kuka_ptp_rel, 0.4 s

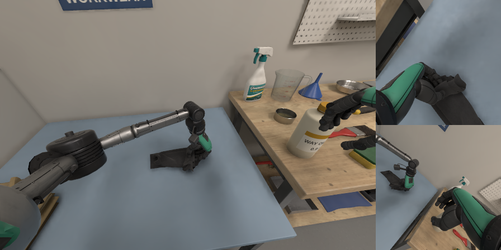R joints 68 96 -40 137 98 -51 12, 411 -214 1112, 21 15 -97, 79 55 26, 30, tips 15 24 124, 21 69 125, 4 69 125, -13 70 122, -28 72 109. L joints 69 28 -71 80 70 -84 -32, 511 102 826, -9 46 -88, -15 87 47, 18, tips 15 -27 124, 21 -59 125, 4 -60 124, -13 -62 121, -28 -68 109. Torso joints 252. Base. Head 14 33. Camera 137 21 1315, 75 20 -63, 24 -97 -3

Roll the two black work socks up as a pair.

R: PTP_REL {A1 -0.02, A2 -0.05, A3 -0.01, A4 -0.04, A5 -0.03, A6 -0.02, A7 0.00}
L: PTP_REL {A1 -0.27, A2 0.04, A3 0.14, A4 -0.32, A5 0.17, A6 0.17, A7 0.10}
L: GRIP(0.0)
L: SET_thumb({thumb_x 0.6, thumb_y -5.5, thumb_z 0.2})
L: SET_index({index_x 0.0, index_y 4.5, index_z -0.3})
L: SET_middle({middle_x 0.1, middle_y 5.7, middle_z 0.9})
L: SET_ring({ring_x 0.0, ring_y 5.9, ring_z -0.1})
L: SET_little({little_x 0.0, little_y 7.5, little_z 0.0})
